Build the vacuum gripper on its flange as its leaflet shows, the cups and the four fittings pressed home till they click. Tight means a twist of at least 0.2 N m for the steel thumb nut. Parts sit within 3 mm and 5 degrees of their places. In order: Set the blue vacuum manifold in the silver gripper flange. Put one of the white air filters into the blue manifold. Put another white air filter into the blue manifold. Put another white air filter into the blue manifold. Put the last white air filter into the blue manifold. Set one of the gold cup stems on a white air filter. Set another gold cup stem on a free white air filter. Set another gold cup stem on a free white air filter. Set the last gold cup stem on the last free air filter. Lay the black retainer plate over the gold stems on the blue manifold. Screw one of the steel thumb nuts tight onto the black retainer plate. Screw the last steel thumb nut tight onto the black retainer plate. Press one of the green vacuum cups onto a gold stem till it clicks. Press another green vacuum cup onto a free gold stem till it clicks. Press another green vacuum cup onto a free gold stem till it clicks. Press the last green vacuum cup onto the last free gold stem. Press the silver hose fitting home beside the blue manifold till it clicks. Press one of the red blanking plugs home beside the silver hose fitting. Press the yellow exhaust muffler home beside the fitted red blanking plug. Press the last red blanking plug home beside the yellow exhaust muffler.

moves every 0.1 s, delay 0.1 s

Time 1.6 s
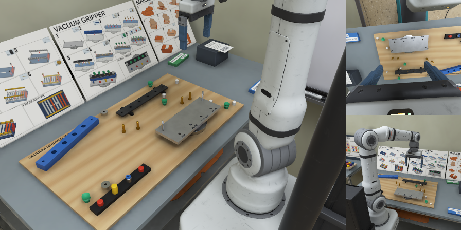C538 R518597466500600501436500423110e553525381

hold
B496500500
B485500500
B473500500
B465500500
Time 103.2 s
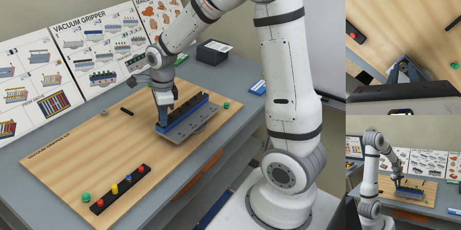C538 R493652439499600500489500599024e543531392

R500499500500556500500
R500499500500537500500
R500499500501516500500
hold
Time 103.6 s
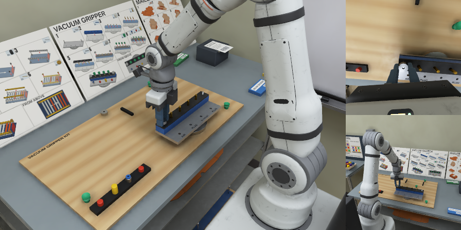C538 R493652439500600500550500586023e543531392

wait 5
R500498500
R500498500500500500500
hold
hold
R500498500500498500510
R500498500500492500509
R500498500500473500500
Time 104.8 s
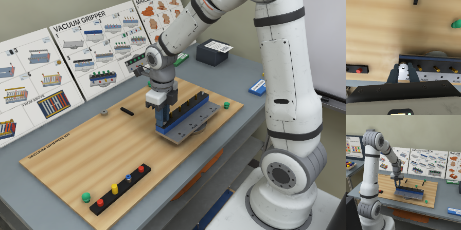C538 R493652439500600501550500586023e543531392

R500499500500454500500
R500500500500443499500
R500501500500441499500
R500500500500440500500
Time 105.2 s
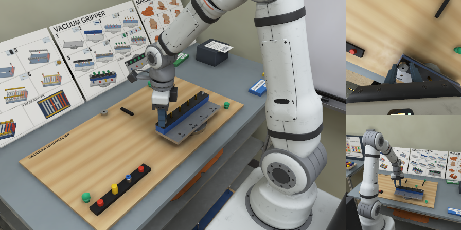C538 R493652439500600501499499600032e543531391

R501500500500440500500
R501500500500440500500
R500500500500440499500
R500500500499440499500
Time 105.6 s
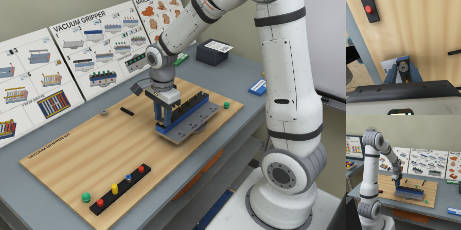C538 R493652439499600501426499567032e543531391

R500500500499440499500
R500500500500440500500
R500499500500440500500
R500499500500440500500
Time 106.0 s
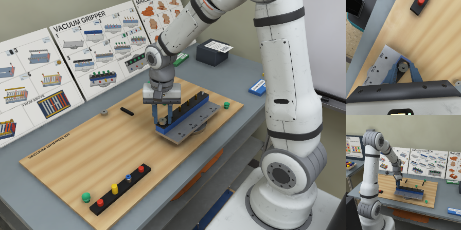C538 R493652439500600501400500490032e543531392

R500500500500440500500
R500500500500440500500
R500500500500440499500
R500500500500440499500
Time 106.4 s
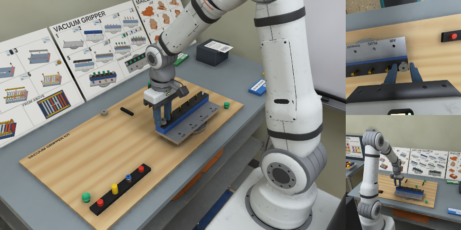C538 R493652439499600501440500420032e543531391

R500500500500440500500
R501499500500441500500
R501499500500441500500
R500500499500440499500
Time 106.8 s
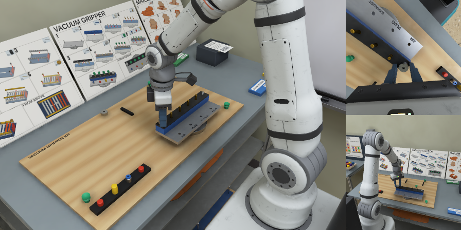C538 R493652439499600501519501402032e543531391

R500500500500440499500
R500500500500440500500
R500500500500440500500
R500500500500440500500
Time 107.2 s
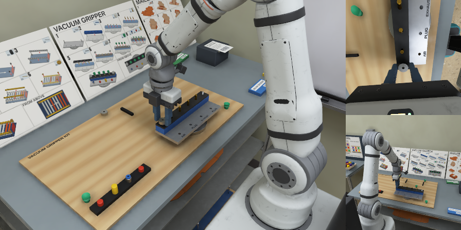C538 R493652439500600501585501448032e543531392

R500500500500440500500
R500500500500440500500
R500500500500444500468
R500499500500464500500
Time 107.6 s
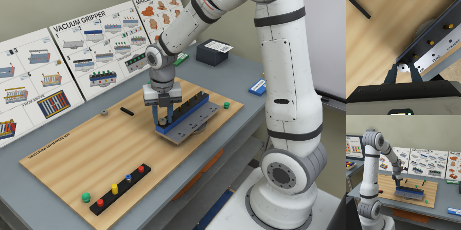C538 R493652439499600501596500528032e543531392

R500499500500491500500
R500499500500522500500
R500499500500545500500
R500499500500558500500
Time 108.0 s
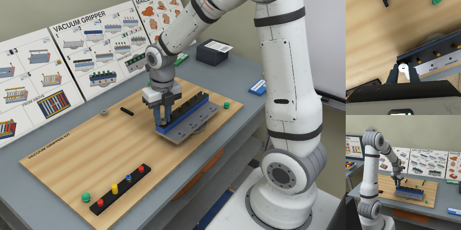C538 R493652439499600501589500546025e543531391

R500499500500561500500
R500499500500560500500
R500499500500560500500
R500499500500560500500
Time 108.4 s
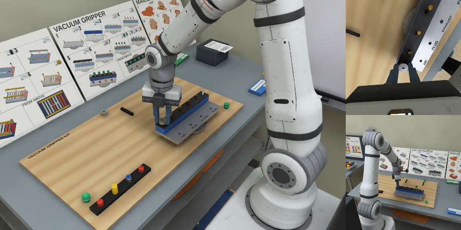C538 R493652439500600501595500467025e543531392

R500499500500560500500
R500499500501560500500
R500499500501560500500
R500499500501560501500
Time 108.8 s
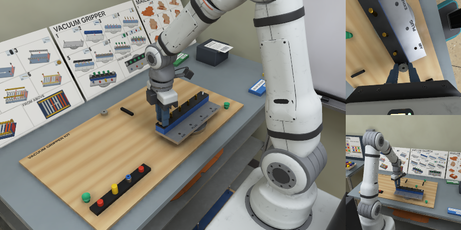C538 R493652439500600500540500408025e543531392

R500499500500560501500
R500499500500561501500
R500499500500561500500
R500499500500560500500
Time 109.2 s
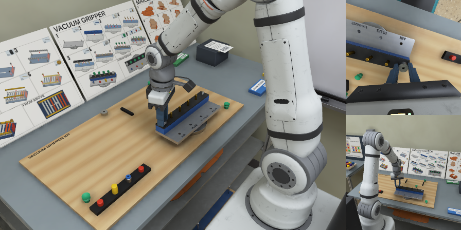C538 R493652439500600501459500409025e543531392

R500499500500560500500
R500499500501560500500
R500499500501560500500
R500499500501560500500
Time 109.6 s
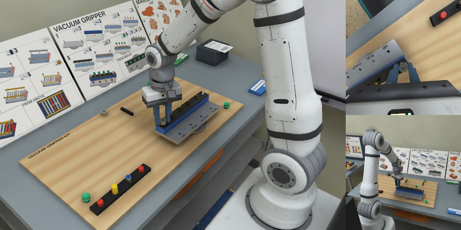C538 R493652439500600500405500470025e543531392

R500499500500560501500
R500499500500560501500
R500499500500560501500
R500499500500560500500
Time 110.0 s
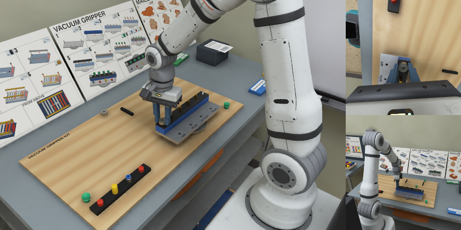C538 R493652439500600501413499550025e543531392

R500499500500561500500
R500499500501561500500
R500499500501560500500
R500499500501560501500
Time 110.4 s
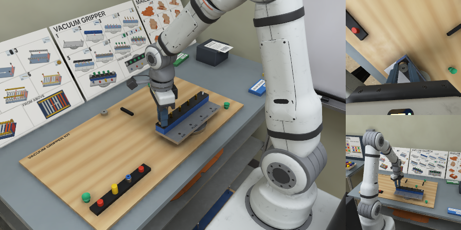C538 R493652439500600500480500598025e543531392

R500499500501556501500
R500499500500537500500
R500499500500516500500
hold
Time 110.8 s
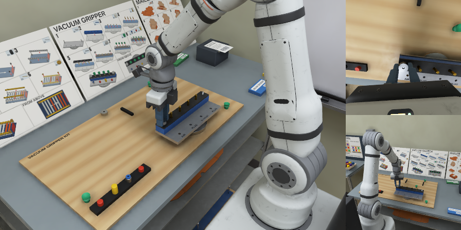C538 R493652439500600501549500587025e543531392

hold
R500499500500497500510
R500499500500492500508
R500499500500473500500
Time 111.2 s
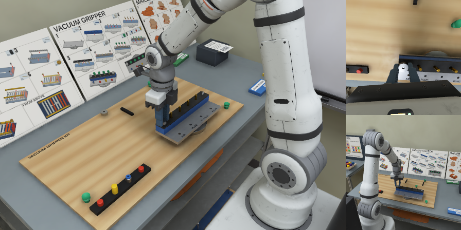C538 R493652439500600501551500586025e543531392

R501499500500454500500
R501499500500442500500
R500500500500440500500
R500500500500440500500
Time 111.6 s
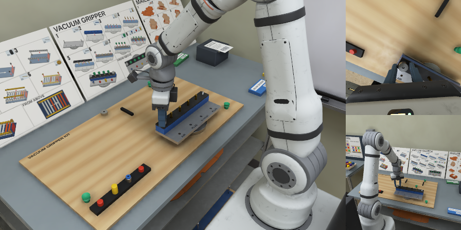C538 R493652439499600501499499600033e543531391

R500500500500440499500
R500500500500440499500
R500500500500440500500
R500500500500440500500
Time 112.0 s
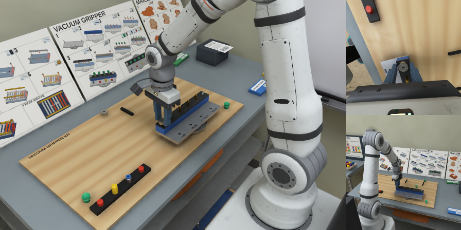C538 R493652439500600501426499567033e543531391

R501499500500440500500
R500500499500440499500
R500500500500441499500
R500500500500440499500
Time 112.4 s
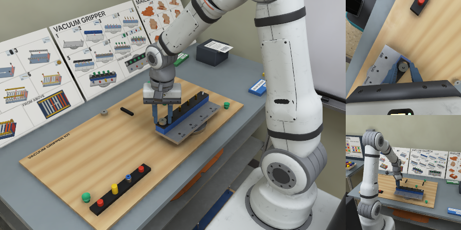C538 R493652439499600501401500490033e543531391

R500499500499440500500
R500500500499440500500
R500500500500440500500
R500500500500440500500
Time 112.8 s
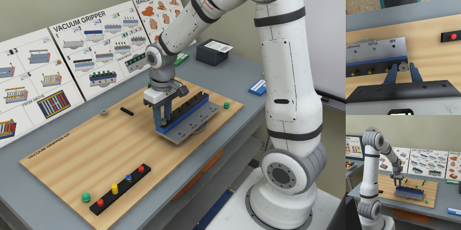C538 R493652439499600500440500420033e543531392

R500499500500440500500
R500500500500440499500
R500500500500440500500
R500500500500440500500
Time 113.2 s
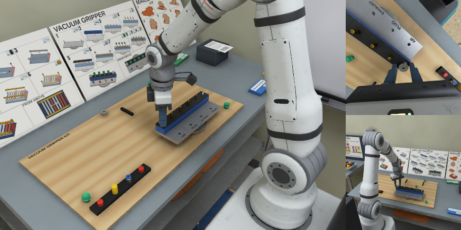C538 R493652439500600500519501402033e543531392

R501499500500441500500
R500500500500440500500
R500500500500440500500
R500500500500440500500
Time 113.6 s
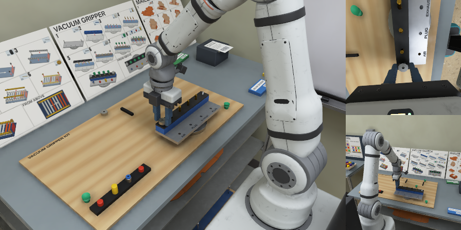C538 R493652439500600500585501448033e543531392

R500499500500440500500
R500500500500440500500
R500500500500444500468
R500500500500465500500
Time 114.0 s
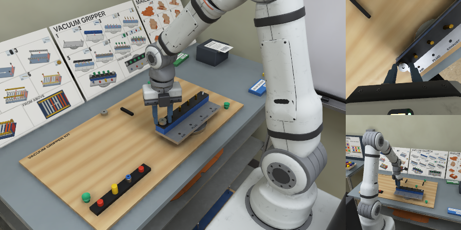C538 R493652439500600501596500528033e543531392

R500499500500490500500
R500500500500522500500
R500500500500545500500
R500500500500557500500
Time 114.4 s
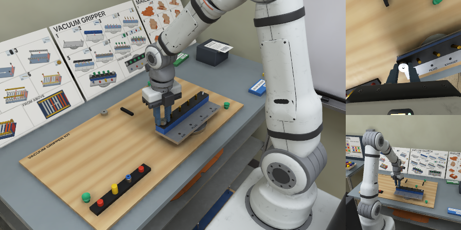C538 R493652439500600501588500547025e543531392

R500500500500559500500
R500500500501560500500
R500500500501560500500
R500499500500559500500
